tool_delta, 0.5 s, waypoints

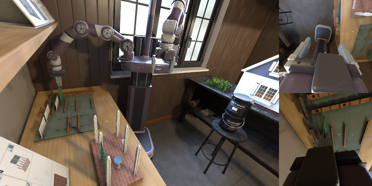R -577 457 895, -1 100 0, 92 1 40, 3. L 149 204 697, 0 100 0, -99 0 -14, 94. Base. Camera 1448, 5 46 89, 99 -11 0

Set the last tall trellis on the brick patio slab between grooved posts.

R501510478500500500497 L500501500 B500500500
